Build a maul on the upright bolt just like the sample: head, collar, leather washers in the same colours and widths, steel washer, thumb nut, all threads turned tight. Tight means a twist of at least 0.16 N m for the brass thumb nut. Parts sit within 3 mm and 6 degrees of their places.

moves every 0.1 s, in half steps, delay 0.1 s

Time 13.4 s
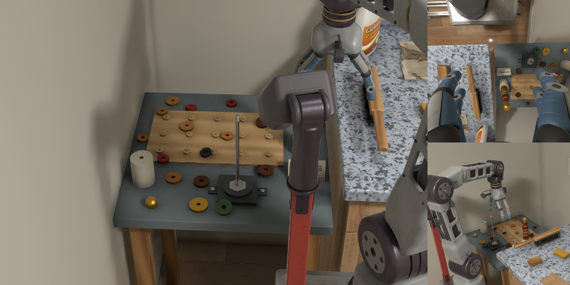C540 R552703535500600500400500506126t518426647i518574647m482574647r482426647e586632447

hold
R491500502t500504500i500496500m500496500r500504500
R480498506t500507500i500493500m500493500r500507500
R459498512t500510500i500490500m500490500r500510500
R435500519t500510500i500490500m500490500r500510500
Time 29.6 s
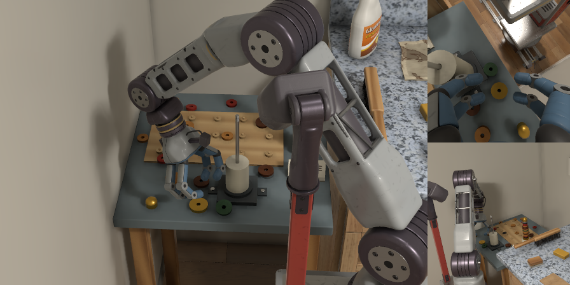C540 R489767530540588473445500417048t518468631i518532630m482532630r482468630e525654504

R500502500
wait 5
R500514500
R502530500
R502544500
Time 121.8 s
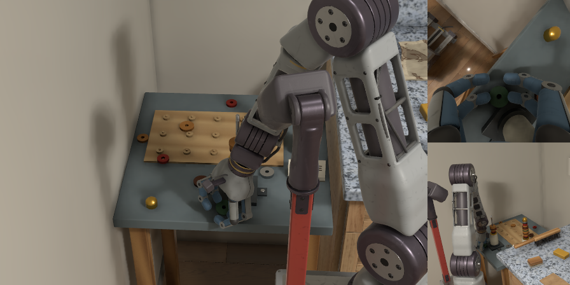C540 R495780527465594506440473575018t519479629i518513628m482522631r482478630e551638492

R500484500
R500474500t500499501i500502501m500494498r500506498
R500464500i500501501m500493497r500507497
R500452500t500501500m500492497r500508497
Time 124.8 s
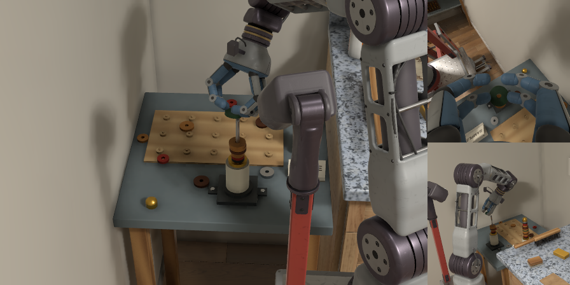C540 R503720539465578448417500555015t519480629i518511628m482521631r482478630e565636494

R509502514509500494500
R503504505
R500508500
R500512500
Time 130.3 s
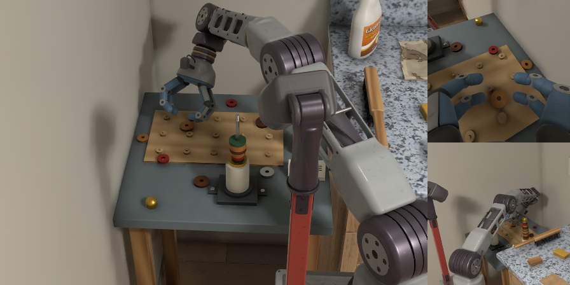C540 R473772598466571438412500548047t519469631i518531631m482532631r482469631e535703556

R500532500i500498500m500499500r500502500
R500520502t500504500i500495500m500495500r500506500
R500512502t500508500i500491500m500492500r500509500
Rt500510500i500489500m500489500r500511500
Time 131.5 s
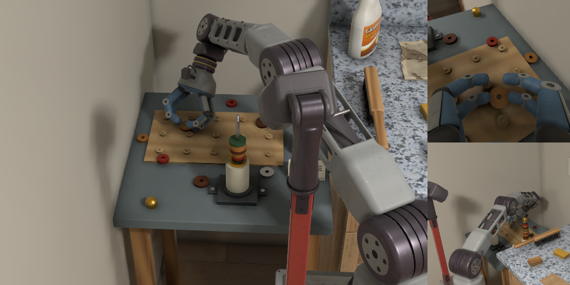C540 R473777599466571438412500548018t519479629i518512628m482522631r482478631e535705557

R500482500
R500472500
R504460491i500500501
R511446476500498500500
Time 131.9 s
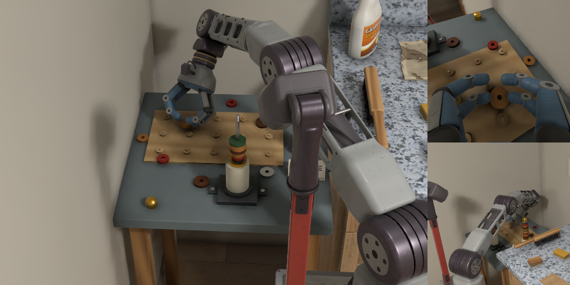C540 R473772598466571438412500548016t519479629i518511627m482522631r482479631e535702556

R519432457500494500500
R526420444500492500500
R530412435500490500500
R533410431500488500500
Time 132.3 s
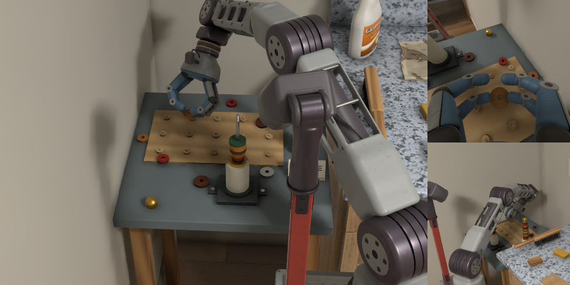C540 R478757588469571437410500544016t519479629i518512628m482522631r482479631e539683547

R534412427500488500500
R534414425500488498500
R536416424498488498500
R537422422498488500500
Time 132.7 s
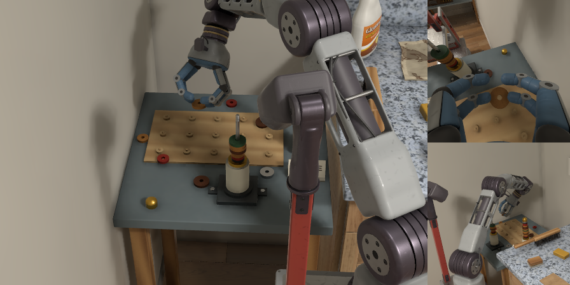C540 R485739573474571435407500536016t519479629i518512628m482522631r482479631e544664534

R540426418498490500500
R540430414500490500500
R543438411500488500500
R544446405500488500500
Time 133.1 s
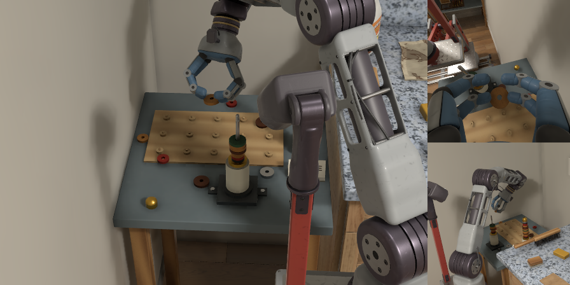C540 R493726558478571433405499531016t519479629i518512628m482522631r482479631e549653523

R544460405498490498500
R541474411498492500500
R533490429498494500500
R524500454
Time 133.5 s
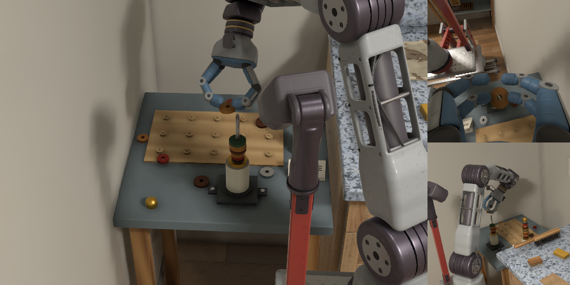C540 R502719539482571432403500525016t519479629i518512628m482522631r482479631e556642507

R514506474
hold
hold
hold
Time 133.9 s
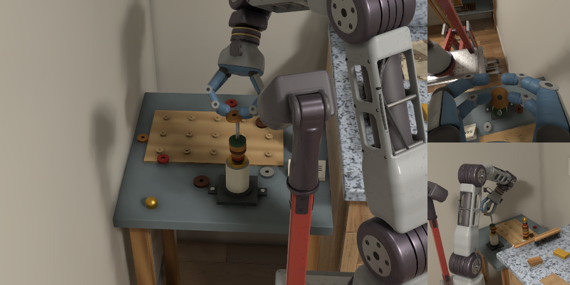C540 R504720534483571431403500524016t519479629i518512628m482522631r482479631e559639502

hold
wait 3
R505500515
R508500528
R510502533
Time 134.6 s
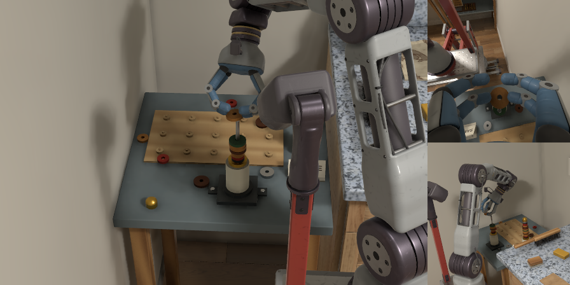C540 R505720537483571431403500524016t519479629i518512628m482522631r482479631e558640504

R509502524
R505506515
R501510506
R500514502
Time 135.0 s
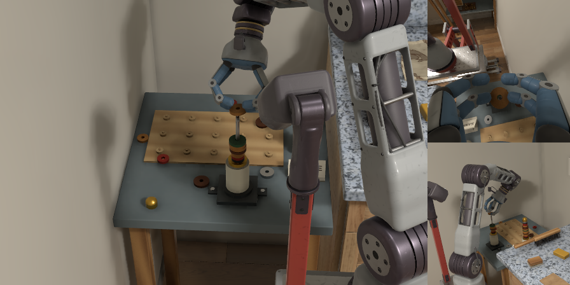C540 R506721540483571431403500524016t519479629i518512628m482522631r482479631e558641506

R500514500
R500514500
R500516500
R500520500
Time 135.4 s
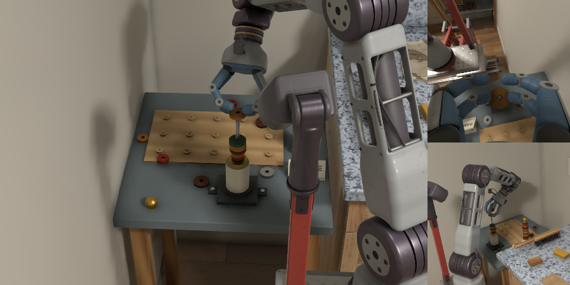C540 R506723541483571431403500524016t519479629i518512628m482522631r482479631e558641507

R500524500
R500536500
R500544500
R500544500
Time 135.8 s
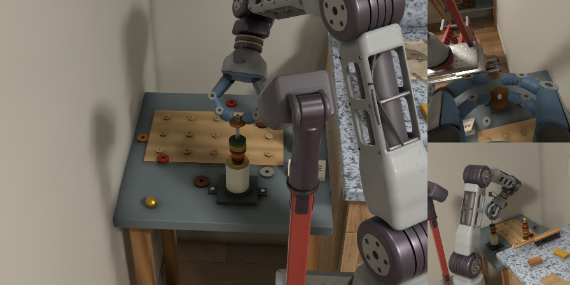C540 R506730540483570431403500524016t519479629i518512628m482522631r482479631e557642509

R500536500
R500532500
R500528500
R500520500t500497501i500505501m500495498r500504498
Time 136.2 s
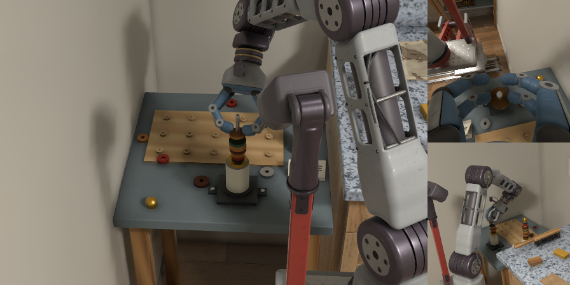C540 R506738540483570431403500524016t519479629i518512628m482522631r482479631e555645512

R500512500t500493501i500513502m500503499r500496499
Rt500490502i500519503m500509500r500490500
Ri500516502m500510500r500489500
hold
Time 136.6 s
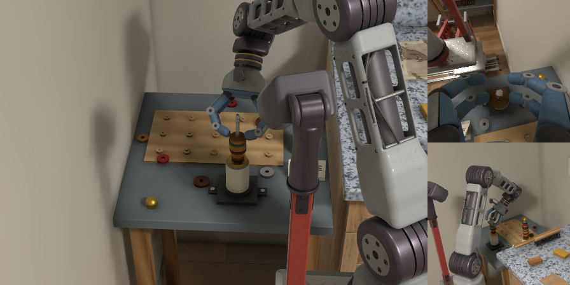C540 R506739540483571431403500524041t519470631i518527631m482528631r482472630e555645513

Rm500503500r500497500
hold
R500498500
R500492498
R500482498
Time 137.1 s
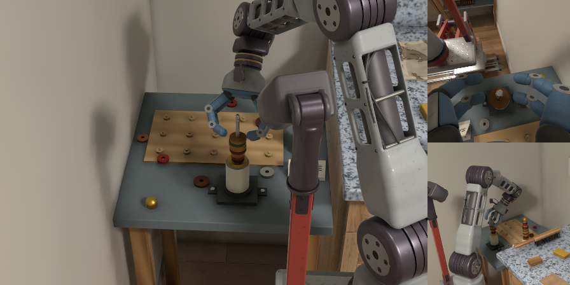C540 R506739540483571431403500524047t519469631i518531631m482532631r482468630e555645512

R500470500
R503470515500496500500
R508480539500488500500
R510498561500476500500
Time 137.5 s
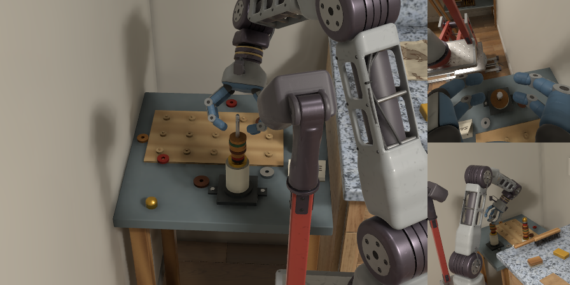C540 R506734542484571431402500522047t519469631i518531631m482532631r482469630e555645513

R506510571500466500500
R493526564500460500500
R478544548500460500500
R466558528500460500500
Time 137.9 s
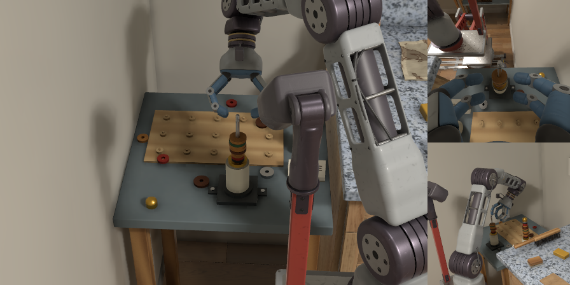C540 R507737555501571429400500498047t519469631i518531631m482532631r482469630e547655525

R460562508500458498500
R457562493500458498500
R455562482500458500500
R458562477500460500500
